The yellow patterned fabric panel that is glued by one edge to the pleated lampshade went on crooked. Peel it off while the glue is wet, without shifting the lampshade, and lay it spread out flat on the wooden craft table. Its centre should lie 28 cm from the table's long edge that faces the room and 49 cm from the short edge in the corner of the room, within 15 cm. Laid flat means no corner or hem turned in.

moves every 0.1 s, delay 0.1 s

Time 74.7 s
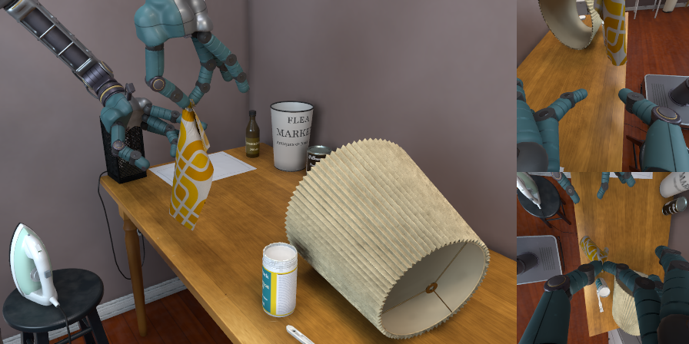C523 R463555502509595530583476550000t500485731i537625732m500512733r463625732e433409386 L430611552561556444427511432071t500551732i537336707m500452735r463336707e321481545

hold
hold
hold
hold
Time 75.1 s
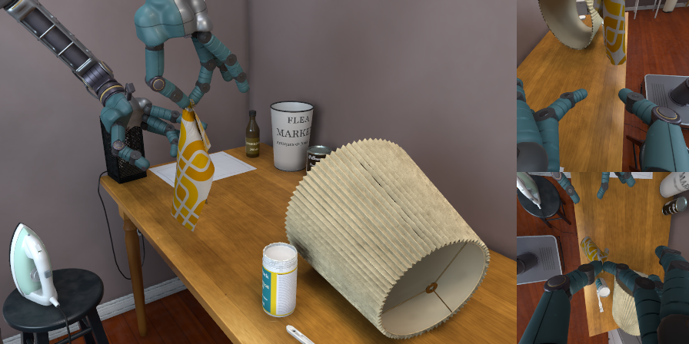C523 R463555502509595530583476550000t500485731i537625732m500512733r463625732e433409386 L430611552561556444427511432071t500551732i537336707m500452735r463336707e321481546

hold
hold
hold
hold
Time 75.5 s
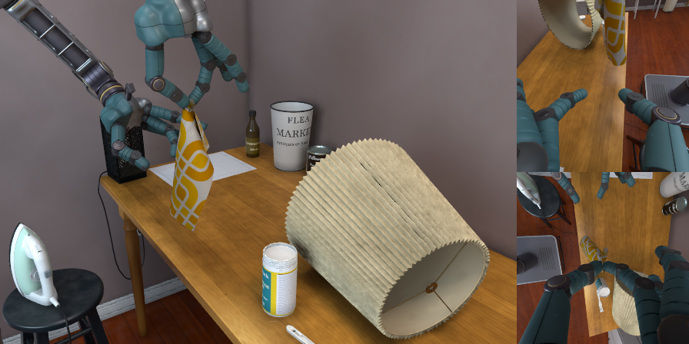C523 R463555502509595530583476550000t500485731i537625732m500512733r463625732e433409386 L430611552561556444427511432071t500551732i537336707m500452735r463336707e321481546

hold
hold
hold
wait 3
R500498498500496499500 L501498496t500498500m500503500
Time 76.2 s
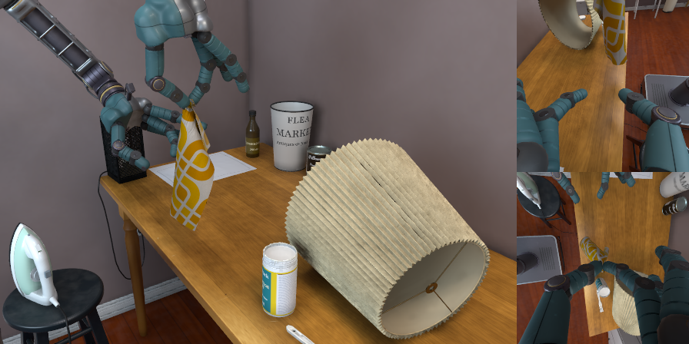C523 R463555502509595530583476550000t500485731i537625732m500512733r463625732e433409386 L430611552561556444427511432071t500551732i537336707m500452735r463336707e321481546

R500498498500491499500 L502498493499501500500t500495500m500505500
R501498498500486500500 L504498490m500505500
R502498498501483501500 L505498488499501500500t500495500m500505500
R501498499501481501500 L505498487499501500500i500501501m500504499r500501501
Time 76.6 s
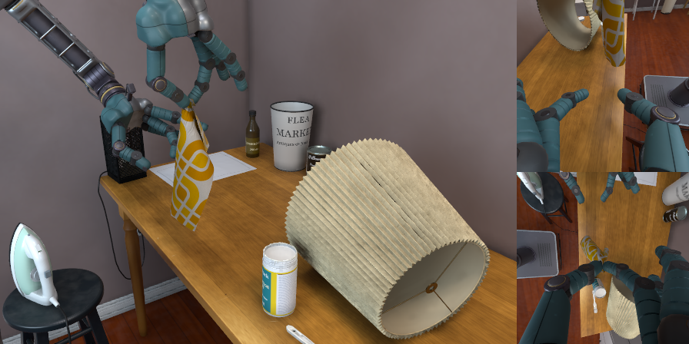C523 R463555502507595531577475559000t500485731i537625732m500512733r463625732e436410384 L430611550560556443427511433064t500547732i537336707m500456735r463336707e322481546

R501498498501481501500 L504498487499502501500t500492498i500506505m500513497r500506505
R500498498500481501500 L504498487499502501500t500498500i500501500m500503500r500501500
R501498499500481501500 L505498487499502500500t500494499i500505504m500508499r500504503
R501498499500481501500 L505499487499502500500t500502501i500496497m500494502r500496497
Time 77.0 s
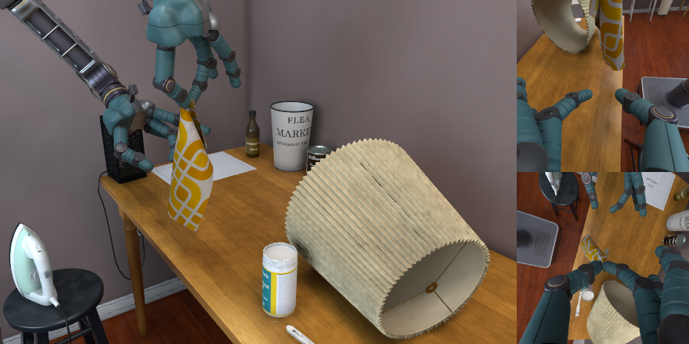C523 R463555502496595531554476580000t500485731i537625732m500512733r463625732e447416380 L433611545558555441425509434049t500542731i537339709m500464733r463339709e324481546

R501499499501481500500 L505499487m500495501
R501498499501481500500 L505498487499501500500
R501498498500481501500 L504497487498502500500
R501499498500481501500 L504498487
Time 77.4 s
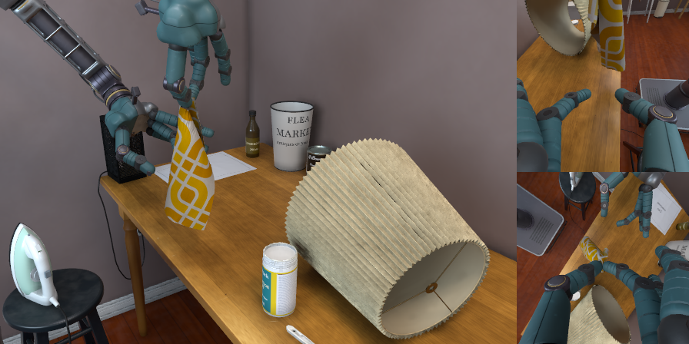C523 R464555503489595530532475592000t500485731i537625732m500512733r463625732e453420379 L435612540557555439424508436054t500543732i537336707m500460735r463336707e325481546

R501499499500482501500m500465482 L505499487499502501500
R501499499500482500500 L505498487499502501500
R501498500501481500500 L505498487499502500500
R500499500501481500500 L504499487499501500500
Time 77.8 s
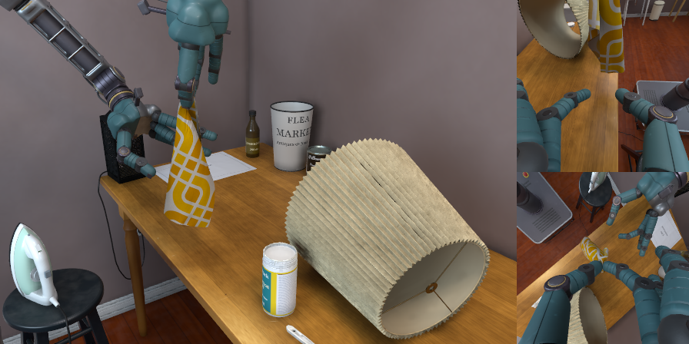C523 R464555502481595524505476597000t500485731i537625732m500512733r463625732e461426380 L437612535555554436422506438055t500543732i537336707m500460735r463336707e328481546

R500498499500482500500m500465481 L505499487499501500500
R500499499500482500500 L505498487499502500500
R500498500500481500500 L505498487498502500500
R501499499500481500500 L505498487
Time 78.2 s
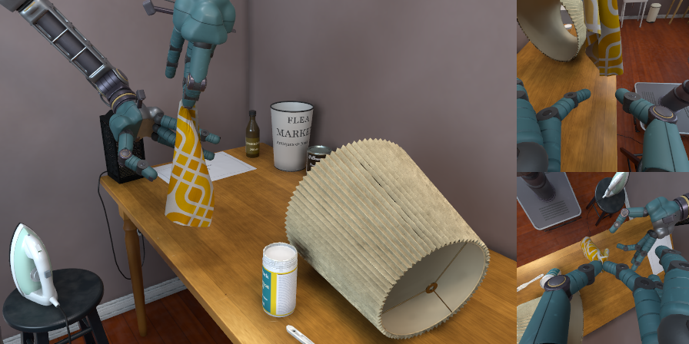C523 R464554503474595518477476594000t500485731i537625732m500512733r463625732e466432383 L439612530554553434421505439055t500543732i537336707m500460735r463336707e330482546

R500499500500482500500 L505498487499502501500
R500499499500482500500 L504498487499502501500
R500499499500481500500 L505498487499502500500
R501499499500481500500 L504499487499501500500
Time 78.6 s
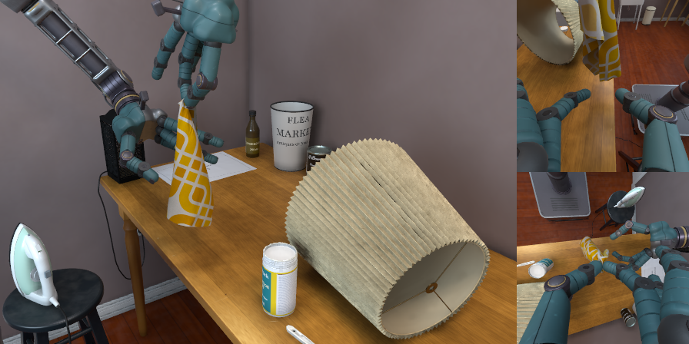C523 R464555503470595510451476584000t500485731i537625732m500512733r463625732e469439388 L441612525551552432419503441055t500543732i537336707m500460735r463336707e332482546

R499499500500481500500 L505498487499502500500
R499498500500481500500 L505498487499502500500
R499498499500482500500 L505499487499502500500
R500499499500484500500 L504499488499501501500
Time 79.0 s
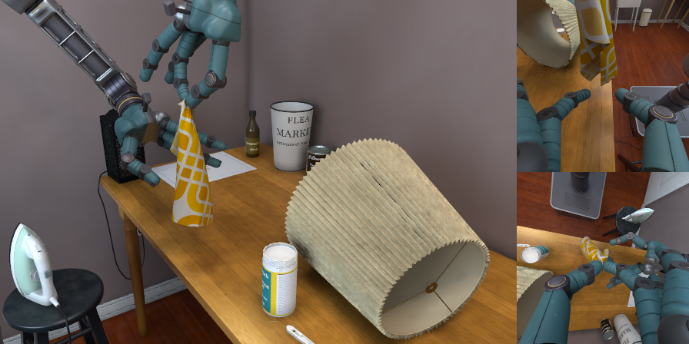C523 R464555503468595501429476566000t500485731i537625732m500511733r463625732e471445394 L443612520550551430418502443055t500543732i537336707m500460735r463336707e335482546

R500499500500487499500 L503498490499501501500
R499499499500490499500 L502498492499501500500
R498498499500493499500 L501498494
R499499498500496500500
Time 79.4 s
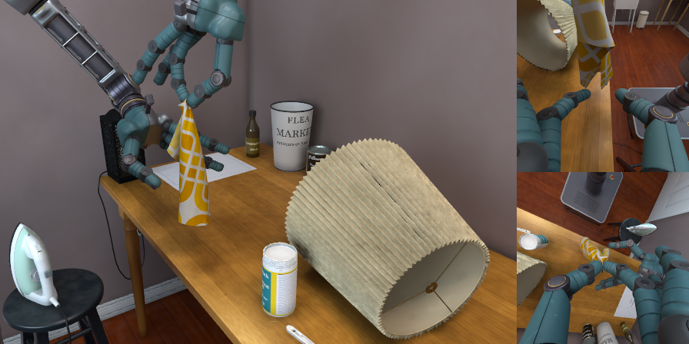C523 R464555503469595494417476550000t500485731i537625732m500511733r463625732e471449399 L445612516548550428417500444055t500543732i537336707m500460735r463336707e337483546

hold
hold
hold
hold
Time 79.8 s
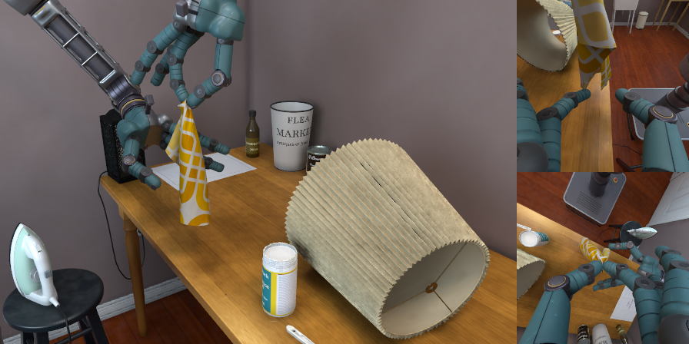C523 R464555503469595493415476547000t500485731i537625732m500511733r463625732e471449400 L445612516548550428417500444055t500543732i537336707m500460735r463336707e337483546

hold
hold
hold
hold
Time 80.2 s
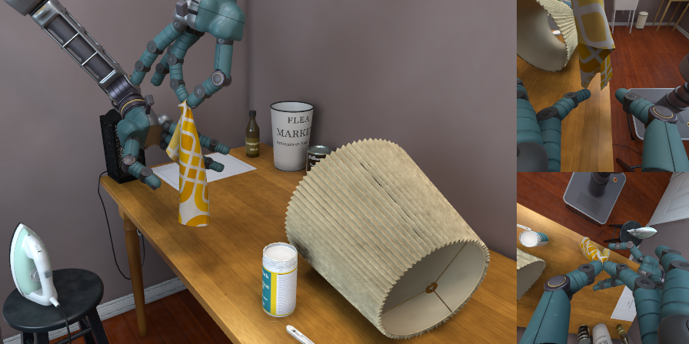C523 R464555503469595493415476547000t500485731i537625732m500511733r463625732e471449400 L445612516548550428417500444055t500543732i537336707m500460735r463336707e337483546

hold
hold
hold
hold
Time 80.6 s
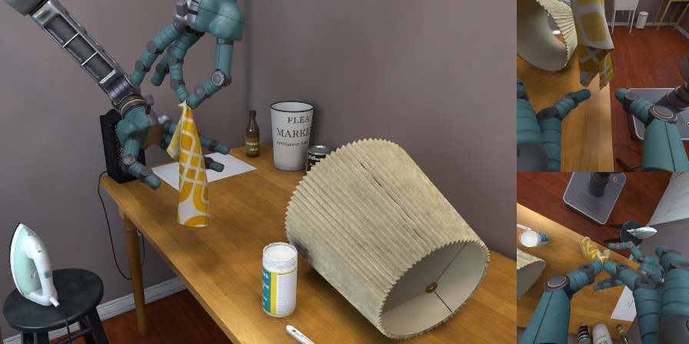C523 R464555503469595493415476547000t500485731i537625732m500511733r463625732e471449400 L445612516548550428417500444055t500543732i537336707m500460735r463336707e337483546

hold
hold
hold
hold
hold
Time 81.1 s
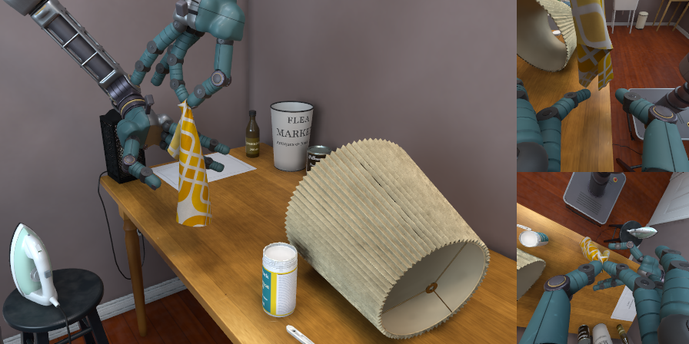C523 R464555503469595493415476547000t500485731i537625732m500511733r463625732e471449400 L445612516548550428417500444055t500543732i537336707m500460735r463336707e337483546

L501499498t500499500m500501500
L503499499499503500500
L505500499498507499500t500494499i500502502m500509498r500502501
R500498499 L508502499497512499500t500498500i500500499m500502500r500499499
L510505499496515499500t500495499i500501501m500506499r500500499
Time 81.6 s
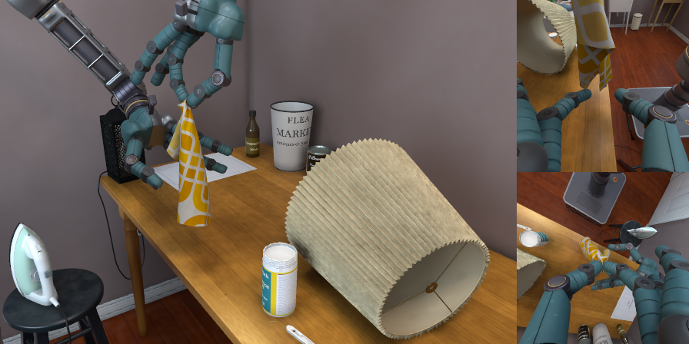C523 R464555503469595493415476547000t500485731i537625732m500511733r463625732e471449400 L446612516544548424413500450049t500541732i537337707m500464734r463339710e340486546

L512505499496518499500t500490497i500504504m500514496r500501501
L512506498496518499500t500499500i500499499m500499500r500494495
L512505496496518498500t500502501m500495502r500494494
L510505494496518498500m500491503
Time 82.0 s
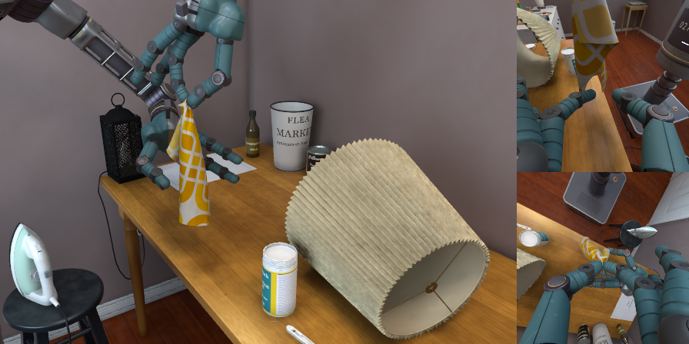C523 R464555503469595493415476547000t500485731i537625732m500511733r463625732e471449400 L450615516524542413404499473038t500536730i537339709m500470732r463340710e357501546

L509506491497515499500r500496496
L508507488498511500500r500496496
L505506484499506500500r500496496
L503506482t500498500m500502500r500495495
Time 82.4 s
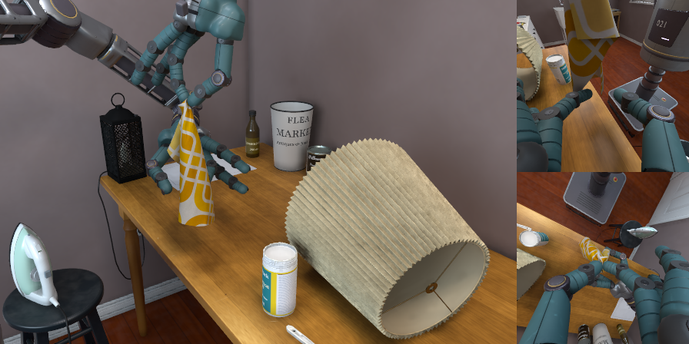C523 R464555503469595493415476547000t500485731i537625732m500511733r463625732e471449400 L453618513506538408400500493047t500539732i537336707m500464735r463341711e373516541

L501505482t500497500i500501501m500505499r500495495
L501504484t500498500i500499500m500502500r500493494
L500503487m500502500
L500502490t500492498i500505505m500512497r500497497
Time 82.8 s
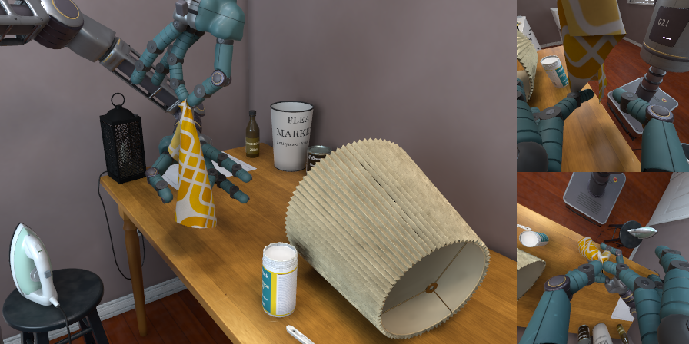C523 R464555503469595493415476547000t500485731i537625732m500511733r463625732e471449400 L454621506506538408400500494042t500537732i537335706m500467734r463341711e375516541

Lt500498500i500501501m500502500r500497497
Lt500496499i500500499m500505499r500499499
L500498499t500491498i500503502m500512497r500506505
Lt500497501i500498498m500502501r500499499
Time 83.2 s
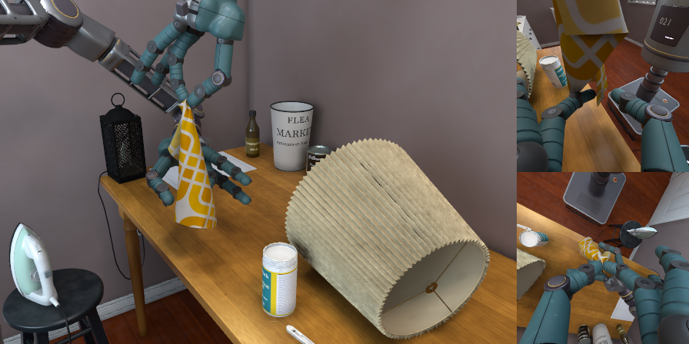C523 R464555503469595493415476547000t500485731i537625732m500511733r463625732e471449400 L454621505506538408400500494033t500533731i537338708m500472733r463337708e374516541

Lt500498501m500501502r500498498
Lt500499502m500499503
Lt500497501m500503501
Lt500496500m500505500
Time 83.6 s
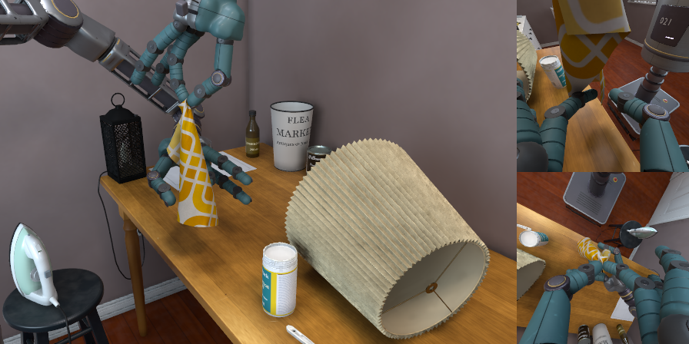C523 R464555503469595493415476547000t500485731i537625732m500511733r463625732e471449400 L454621505506538408400500493024t500529732i537336706m500477735r463336707e374516541

Lt500495500m500505500
Lt500495500m500505500
Lt500495500m500505500
Lt500495500m500505500
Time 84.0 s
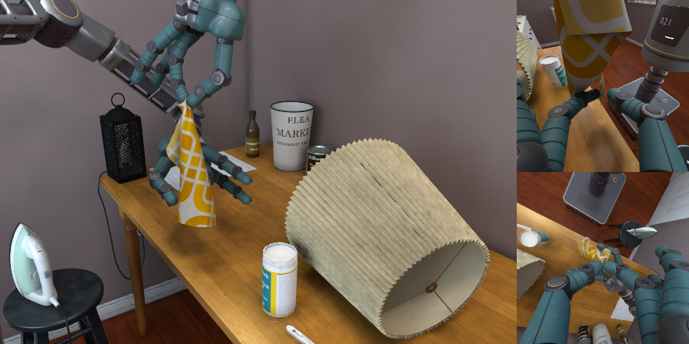C523 R464555503469595493415476547000t500485731i537625732m500511733r463625732e471449400 L454621505506538408400500493013t500524732i537336706m500482735r463336707e374516541

Lt500495500m500505500
Lt500495500m500505500
Lt500495500m500505500
Lt500495500m500505500
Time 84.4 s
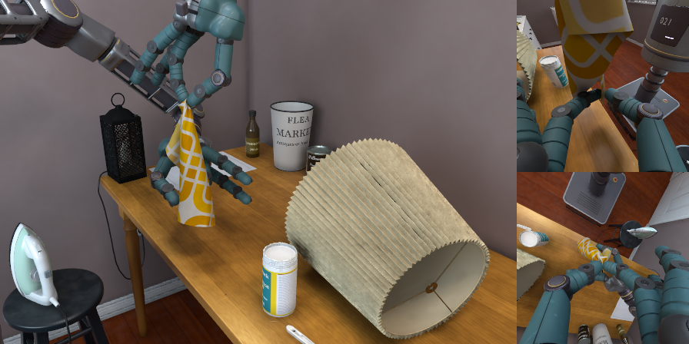C523 R464555503469595493415476547000t500485731i537625732m500511733r463625732e471449400 L454621505506538408400500493002t500518732i537336706m500488735r463336707e374516541

Lt500495500m500506500
Lt500495500
Lt500497499m500505498
Lt500487495i500505505m500520491r500505504
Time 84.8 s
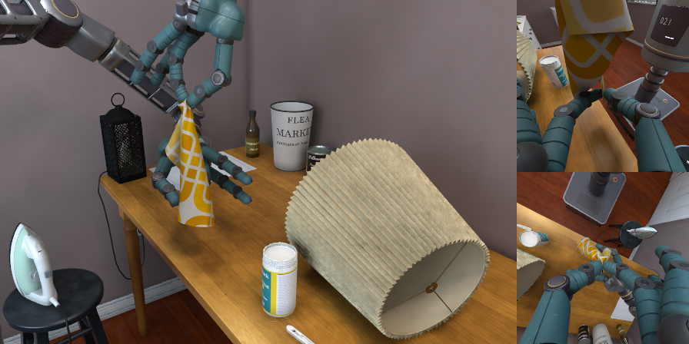C523 R464555503469595493415476547000t500485731i537625732m500511733r463625732e471449400 L454621505506538408400500493000t500516733i537336706m500489737r463336707e374516541

Lt500477489i500510508m500534482r500510508
Lt500471485i500510508m500543475r500510508
Li500510508r500510508
Lt500472486i500510507r500510507
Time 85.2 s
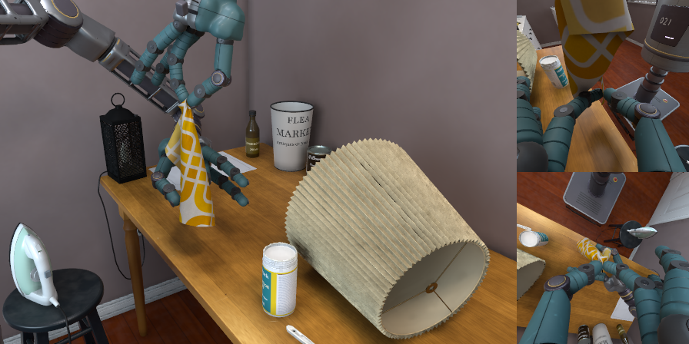C523 R464555503469595493415476547000t500485731i537625732m500511733r463625732e471449400 L454621505506538408400500494000t500516733i537346715m500490736r463346715e374516541

L499498498i500510507r500511507
Li500511507r500511507
Li500511507r500511507
Li500511506r500511506
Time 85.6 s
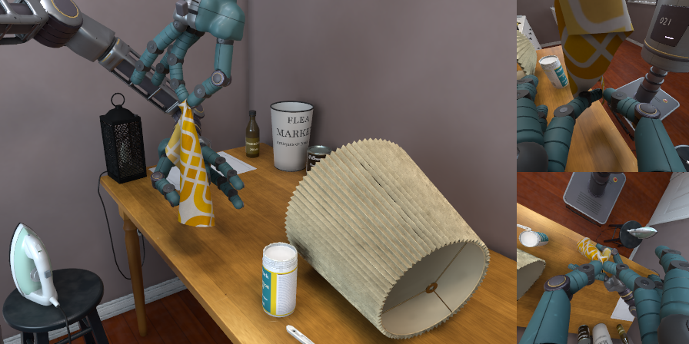C523 R464555503469595493415476547000t500485731i537625732m500511733r463625732e471449400 L454621505506538408400500494000t500516733i537357723m500490736r463358723e374516541

Li500511506r500511506
Li500510505r500511506
Li500509504r500509505
R499498498500501500500 L499497499i500507503
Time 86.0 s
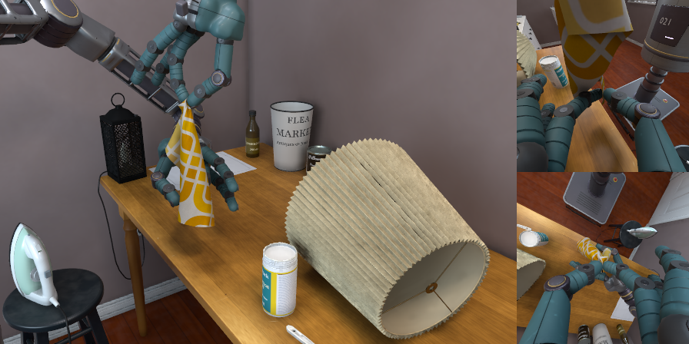C523 R464555503469595493415476547000t500485731i537625732m500511733r463625732e471449400 L454621505506538408400500494000t500516733i537370730m500490736r463371730e374516541

R499498499501504500500 L495495505502499500500
R498498500501508499500 L490494512504498500500
R497498500501512499500 L485492519507496500500
R495499501502515500500 L482491522508495501500
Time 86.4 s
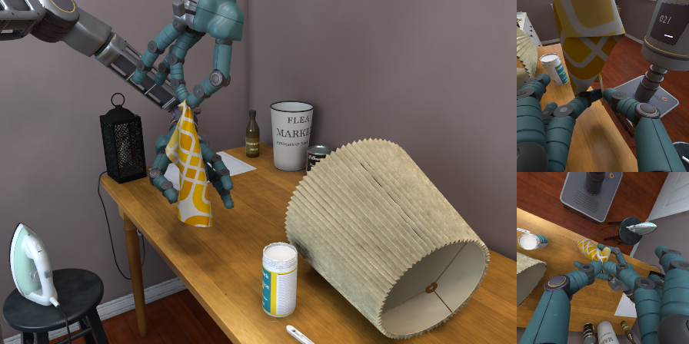C523 R463555504469595496419476554000t500485731i537625732m500511733r463625732e471448399 L451620508508541409400500492000t500516733i537375732m500490736r463375732e372512542

R496499501502517500500 L480489526509495501500
R496500502502518500500 L480488527510495501500
R496501502502518499500e499492489 L479487528511495501500
R495503502502518499500e499492489 L479487527511495501500
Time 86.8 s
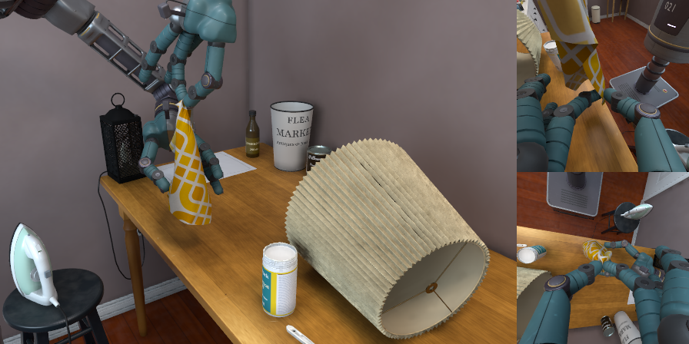C523 R462556506470595506436475573000t500485731i537625732m500511733r463625732e470443394 L443617520514553416401501484000t500516733i537375732m500490736r463375732e362499544

R494503502502519499500 L480487526510496501500
R495503502502519499500 L481487526510496501500
R495505502502518499500 L482487526510495501500
R495506502502518499500 L482486525510495501500
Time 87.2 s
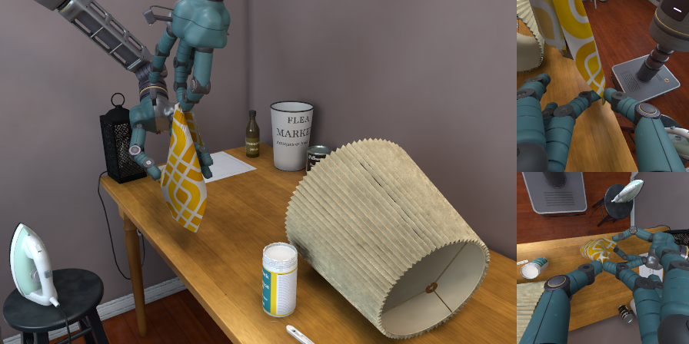C523 R460558508475595516458475587000t500485731i537625732m500512733r463625732e468437389 L435613532519565427403502477000t500516733i537375732m500490736r463375732e353484544

R494507502502518498500 L483486523510495502500
R494508502502518498500 L484487522510495502500
R495509502501518498500 L485487522511495501500
R495511502501519498500 L485487521511496501500
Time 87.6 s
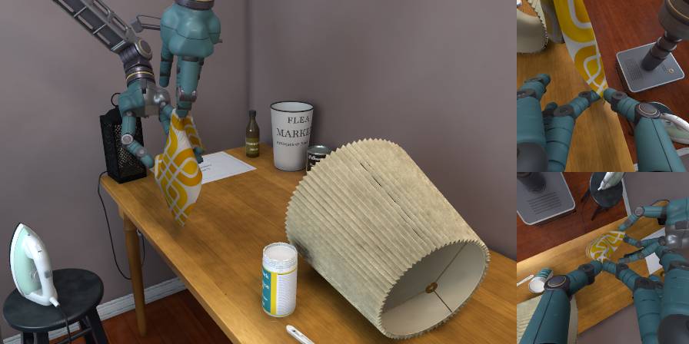C523 R458562510482595524483473595000t500485731i537625732m500512733r463625732e463431388 L429609543524575439405505469000t500516733i537375732m500490736r463375732e345470541

R494512503501519498500 L486487520510496501500
R494513503501518498500 L486488519510495502500
R494514503501518497500 L487488519510495502500
R494515502500518497500 L488488517511495501500
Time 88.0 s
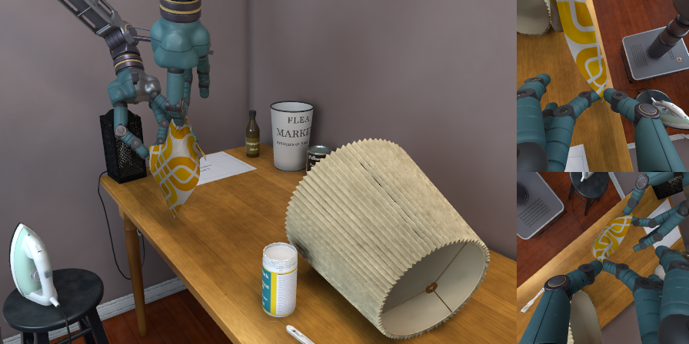C523 R457568512491596528510472596000t500485731i537625732m500512733r463625732e455426391 L423605553527584452407508463000t500516733i537375732m500490736r463375732e340458536

R494516503500518497500 L489489516511495501500
R494518503500518497500 L489490515510495501500
R494520503500519497500 L491490515510495501500
R494521503500519497500 L491491514511495502500
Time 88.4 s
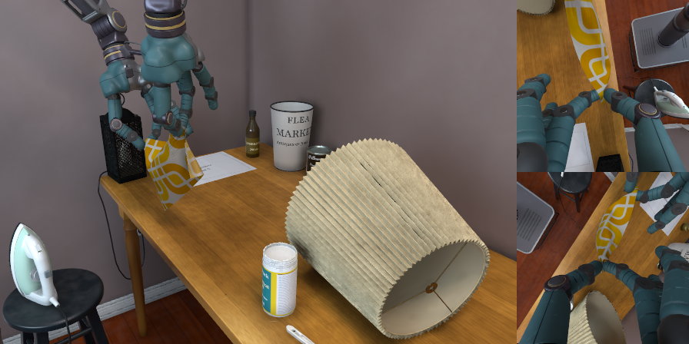C523 R455576514502596529535472589000t500485731i537625732m500512733r463625732e444423400 L419601561529590468411513457000t500516733i537375732m500490736r463375732e336447531

R494522504499518497500 L492492512511495502500
R494523503499518497500 L494492510510496501500
R495525503499519497500 L494494510510495501500
R494526504499519496500 L495494509510495502500
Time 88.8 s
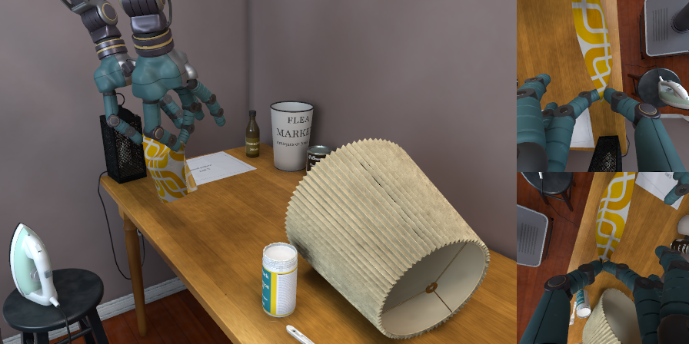C523 R453586516512596527558472576000t500485731i537625732m500512733r463625732e430423414 L415599567529594483414519453000t500515733i537375732m500490736r463375732e334439525

R494528504499518496500 L496495507511495502500
R494529504499518496500 L497496506511495502500
R495530504499515497500 L497498504511495502500
R495530504499512497500 L499499504510495502500
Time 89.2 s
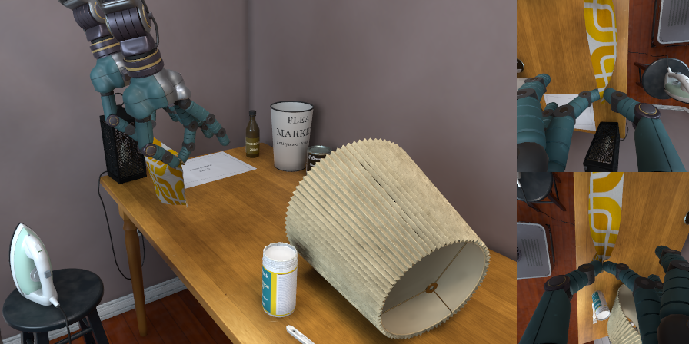C523 R451600519522596519577471556000t500485731i537625732m500512733r463625732e410432433 L414599572528596503418526449000t500515733i537375732m500490736r463375732e337430517

R496529503499506497500 L499500502509496502500
R495526502 L500500501508497501500
R497520501500500498500 L500500501507497501500
R497513500 L500500500505498501500
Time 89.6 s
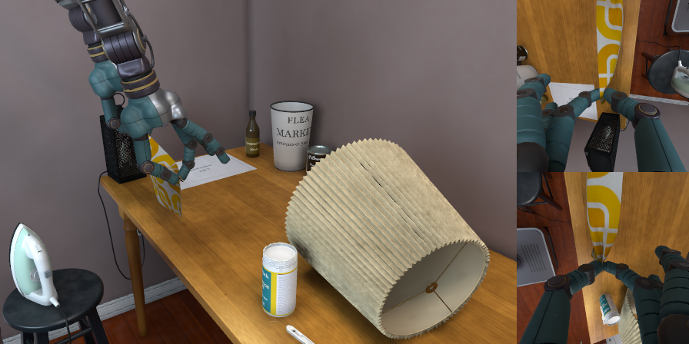C523 R450611520525595516580470552000t500485731i537625732m500512733r463625732e404439441 L413599574527595514420531448000t500515733i537375732m500490736r463375732e341427514

R498506499
L499498499
L499497499500500501500
hold
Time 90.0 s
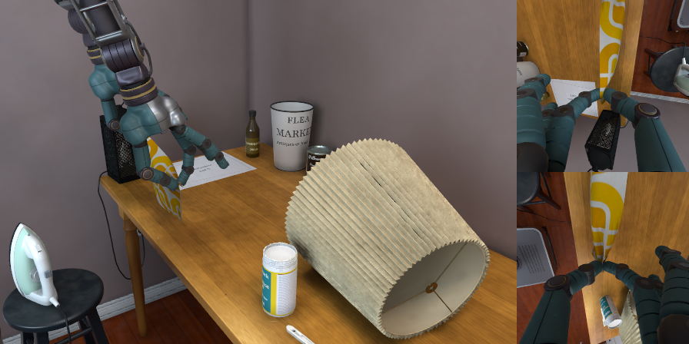C523 R449614521526595517579469552000t500485731i537625732m500512733r463625732e402442443 L413600574527595517421532448000t500515733i537375732m500490736r463375732e344426512

R500498499 L500498498
hold
hold
hold
hold
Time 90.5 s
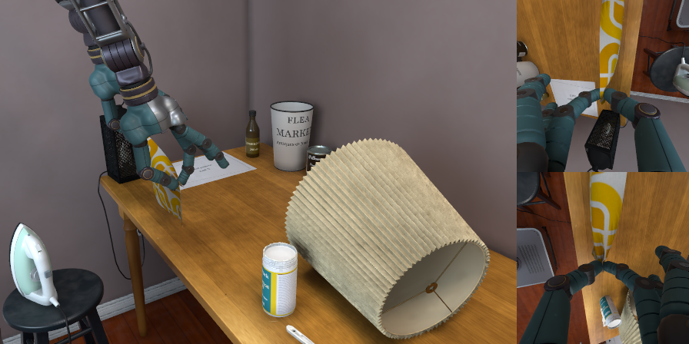C523 R450614521526595517579469552000t500485731i537625732m500512733r463625732e402442443 L413600574526595517420531448000t500515733i537375732m500490736r463375732e345426511

hold
hold
R505504502 L505505502
R511511506 L511513506
R519519511 L519524512
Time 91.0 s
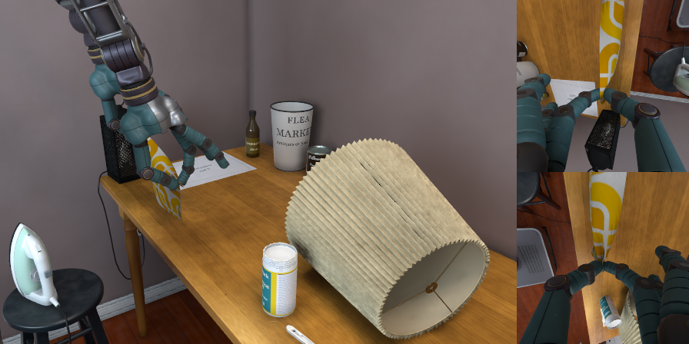C523 R450614521526595517579469552000t500485731i537625732m500512733r463625732e403442444 L414600575526595517421531448000t500515733i537375732m500490736r463375732e346426512

R524524514 L525531516500500501500
R528528516e528535514 L527535517
R528529516 L528535517500500501500
R529528516 L528535517
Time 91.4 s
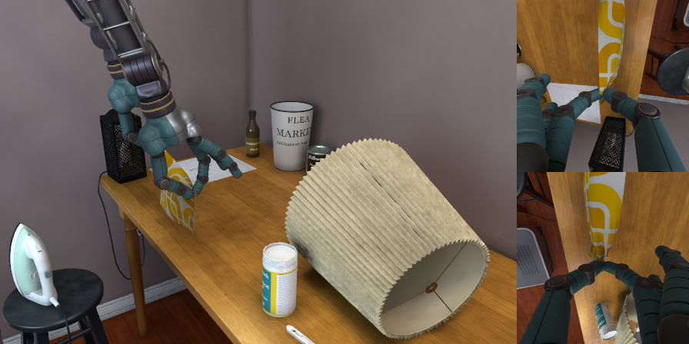C523 R460625527526595515580470552000t500485731i537625732m500512733r463625732e411454449 L424614581524596516420529447000t500515733i537376732m500490736r463375732e356438520

R528526517 L528534518501500500500
R528525517503500499500 L528532518
R528523517504500498500 L528529517501500500500
R527520516504499496500 L527527517
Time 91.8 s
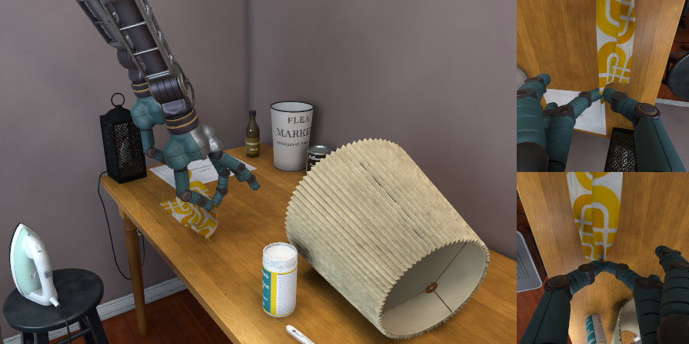C523 R472637535526595515580470552000t500485731i537625732m500512733r463625732e422469453 L435629590523596514419527447000t500515733i537376732m500490736r463375732e368455528

R526517515504499495500 L527525517501499500500
R526516515504500495500 L526524517501499500500
R527516516505500495500 L527523517501500500500
R527515517504500495500 L528520517501500500500
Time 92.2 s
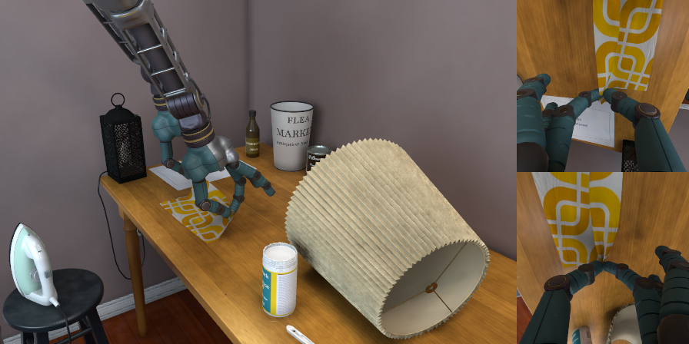C523 R484646542530594518578465552000t500485731i537625732m500512733r463625732e425482456 L447641597521597512419524446000t500515733i537376732m500490736r463375732e377472532

R526512516504500496500 L527517517501500500500
R525508515 L526512516502500500500
R523505514 L524509514502500501500
R522503514 L523506513501500501500
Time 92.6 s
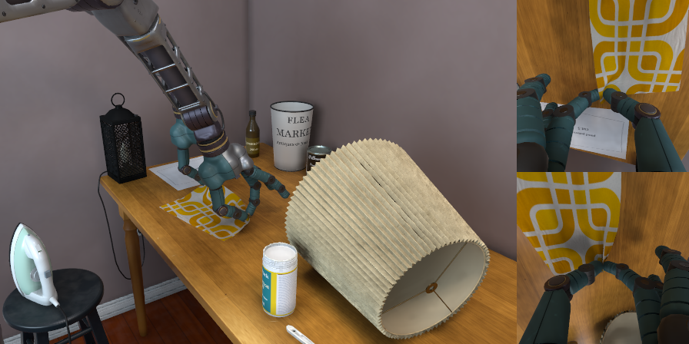C523 R495652550534592521577460550000t500485731i537625732m500512733r463625732e429495458 L458650605519598511418522446000t500515733i537376732m500490736r463375732e385489533

R521502513 L521505513
R517501510 L517503511501500500500
R512500507 L512501507
R506498503 L506499503
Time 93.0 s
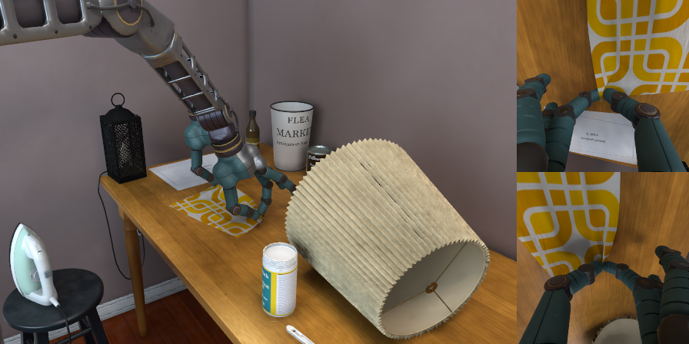C523 R504654555534592521577460550000t500485731i537625732m500512733r463625732e435506456 L467653610516598510418519446000t500515733i537376732m500490736r463375732e391503532

hold
hold
hold
hold
